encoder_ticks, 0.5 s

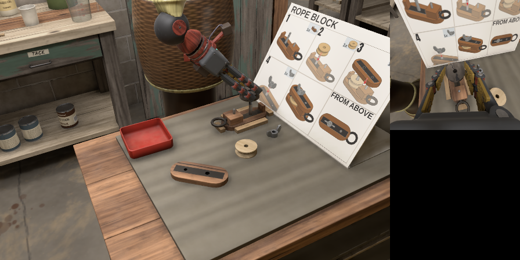R joints 10 24 50 88 58 52 21, 488 110 119, -9 69 -72, 99 14 1, 53. Torso joints 424. Camera 1369 -144 621, -81 9 -57, 16 99 -7
2160,2323,2616,3049,2708,2636,2288,53,424

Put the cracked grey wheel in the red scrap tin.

2316,2307,2612,3062,2717,2642,2295,44,424
